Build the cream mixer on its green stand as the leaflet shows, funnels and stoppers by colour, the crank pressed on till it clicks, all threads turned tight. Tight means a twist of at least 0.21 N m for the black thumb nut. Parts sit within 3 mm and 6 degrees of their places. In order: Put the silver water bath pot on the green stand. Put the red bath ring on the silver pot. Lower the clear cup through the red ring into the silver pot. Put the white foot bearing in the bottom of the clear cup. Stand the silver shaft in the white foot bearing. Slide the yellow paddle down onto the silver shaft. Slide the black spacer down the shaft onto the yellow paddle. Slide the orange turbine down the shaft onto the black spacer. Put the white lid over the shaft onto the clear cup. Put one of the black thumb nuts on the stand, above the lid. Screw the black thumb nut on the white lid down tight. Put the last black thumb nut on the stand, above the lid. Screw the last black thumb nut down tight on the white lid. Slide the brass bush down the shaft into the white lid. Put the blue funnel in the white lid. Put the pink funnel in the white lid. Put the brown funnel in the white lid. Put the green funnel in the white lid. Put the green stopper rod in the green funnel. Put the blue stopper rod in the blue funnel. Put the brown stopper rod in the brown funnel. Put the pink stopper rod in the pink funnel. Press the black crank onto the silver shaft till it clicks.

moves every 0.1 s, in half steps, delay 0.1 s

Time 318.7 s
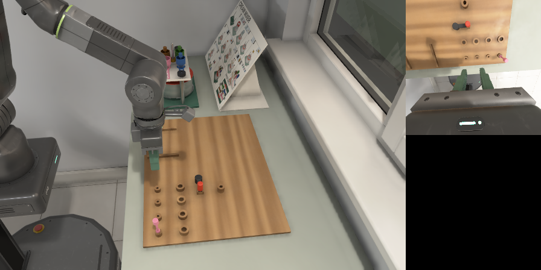C542 R472656395499600500511500401030e403541419

R501532401
R502534410
R500530437
R498522467
R498510488
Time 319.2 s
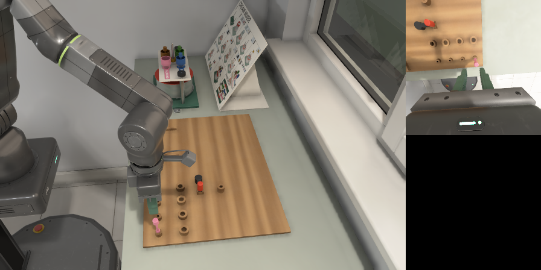C542 R473665370500600500511500401030e412547407

hold
hold
R497500503
hold
hold
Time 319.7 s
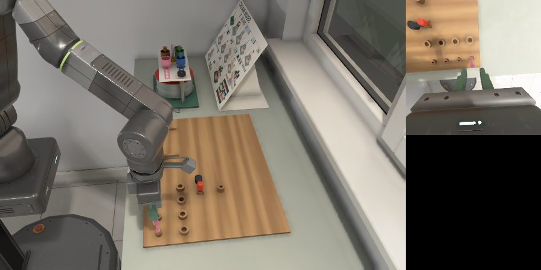C542 R473666368500600500511500401030e413548406

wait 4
R498498504
R498498506
hold
hold
hold
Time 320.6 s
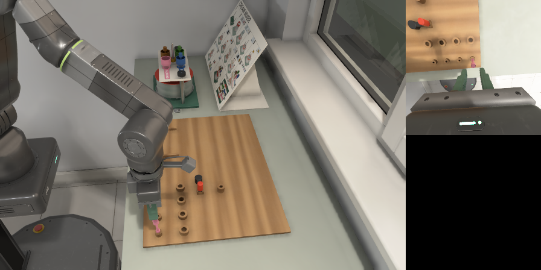C542 R473666369500600500511500401030e413547406

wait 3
R497512501
R497526501
R497540501
R500544500
R500538500
R497526501
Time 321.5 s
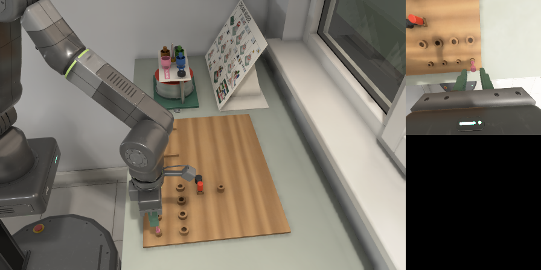C542 R473674369500600500511500401030e417551405

R497512503
hold
R497498501
R497498501500500500496
hold
R497498501500500500496
hold
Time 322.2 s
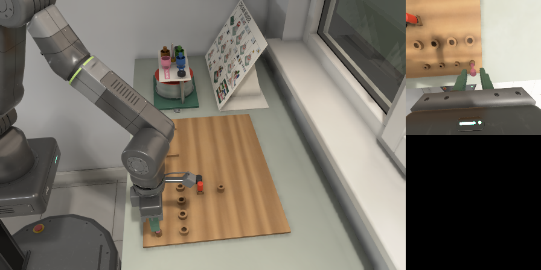C542 R473678369500600500511500401030e419552404

R497498501500500500496
hold
R499498502501500498496
R499498502501500498496
R497498501
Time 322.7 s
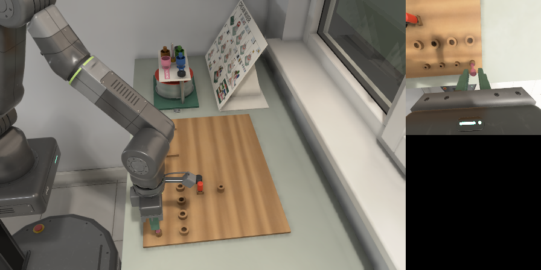C542 R473678369500600500511500401021e419552404

R497498501500500500496
hold
R497498501500500500496
hold
R497498501500500500496
hold
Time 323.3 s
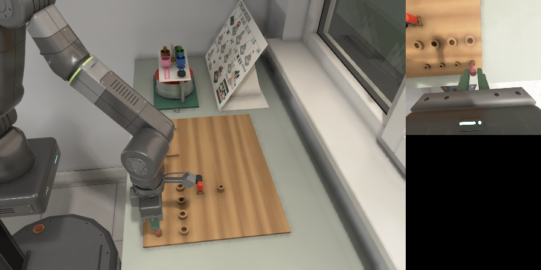C542 R473678369500600500511500401017e419552404

R499500502500500500496
R499500502500500500496
hold
R497500501498500499496
hold
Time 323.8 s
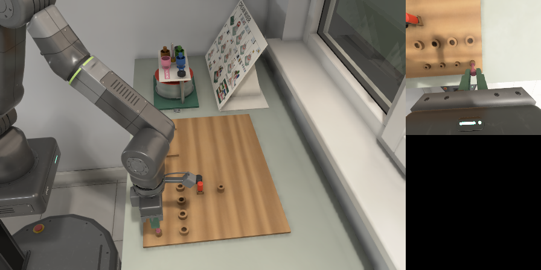C542 R473678369500600501511501401013e419552404

hold
hold
R498490499
R497476501
R497454512
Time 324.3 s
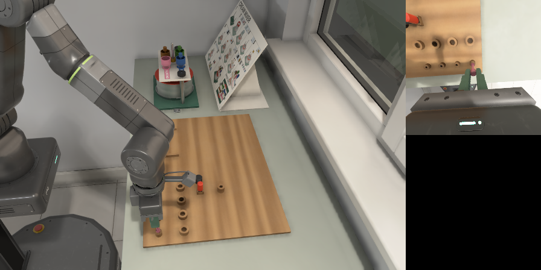C542 R473677369500600500511500401013e419552404

R498438527
R496436557
R495442587
R493450603499500502500
R493458607
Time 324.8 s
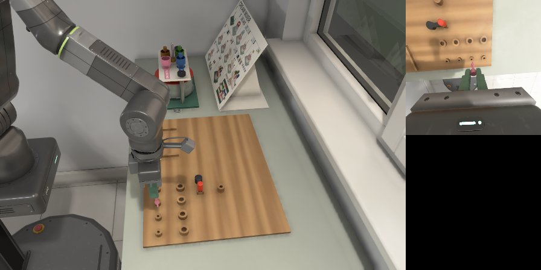C542 R472662383500600499511499401013e409544412

R492466609
R494468610
R494470610501500503500
R494472610
R496474611
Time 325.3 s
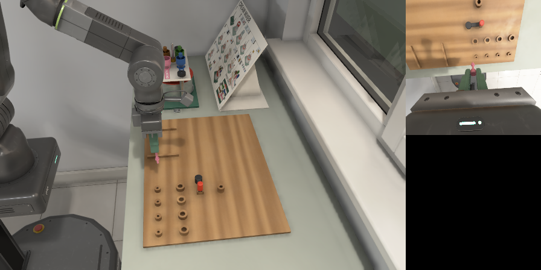C542 R471653412499600499511499401013e399539425

R493474612500500500500
R493474612499500502500
R494474610
R494476610
R494478610
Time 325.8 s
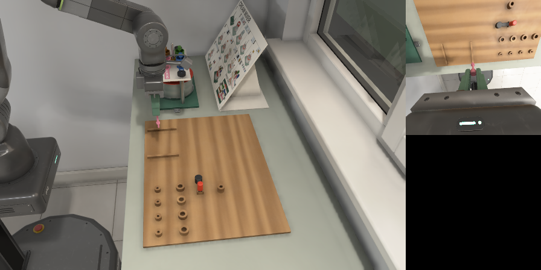C542 R469646442498600498511498401013e394538434

R493478612499500502500
R496478611
R496478611
R494478610501500503500
R492478609
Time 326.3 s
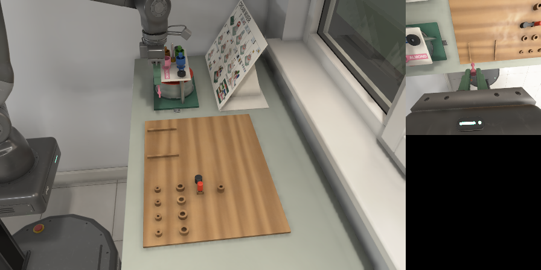C542 R468641472497600497511497401013e393539444

R494478610
R494480610500500500500
R494480610
R494480610
R492480609501500503500
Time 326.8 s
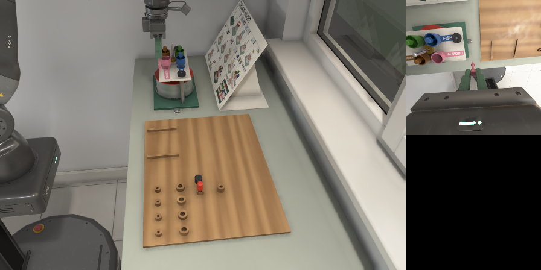C542 R467635502496600496511496401013e395543457

R494482605
R496488595
R496496568
R496502537
R497502514
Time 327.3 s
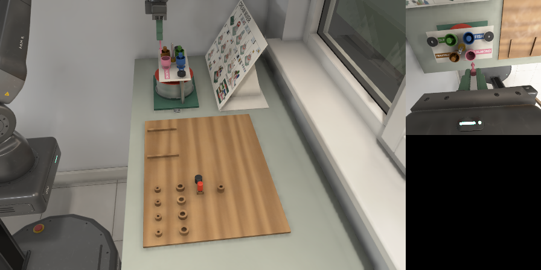C542 R466633527495600496511496401013e399551471

hold
hold
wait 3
R500498496
R500498494
hold
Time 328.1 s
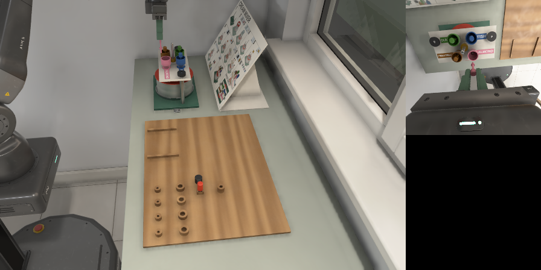C542 R466633527495600496511497401013e399552472

hold
hold
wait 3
R507506499499500497500
R516516498500500496500
R516534498502500496500
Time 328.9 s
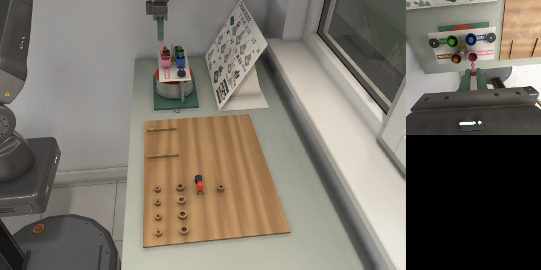C542 R467634527496600496511496401013e400552473

R508546497
R502548496
R499542497
R499532497
R498524499
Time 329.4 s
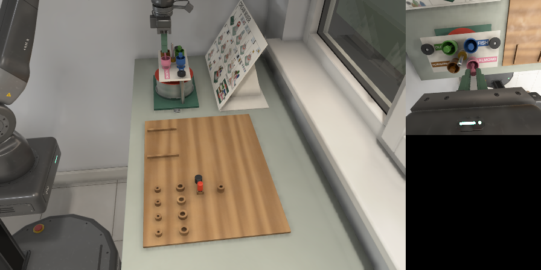C542 R469646527497600496511497401013e402555475

R498520499
R497518497
R499510497
hold
hold
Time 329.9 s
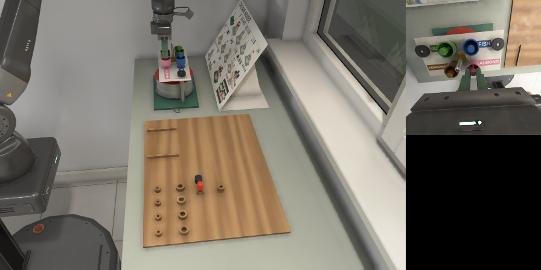C542 R469651527497600496511497401013e404556476

hold
R497498497501500498511
hold
R498498499500500500500
R498498499
hold
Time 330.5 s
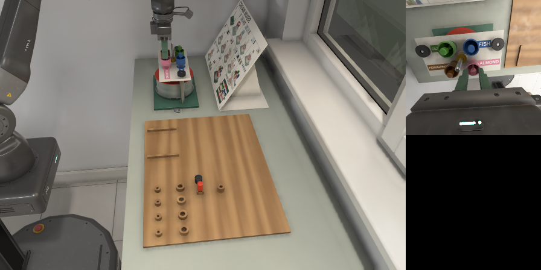C542 R469651527497600496511497401024e403556476

hold
R499478497
R499456497
R499436497
R499434493
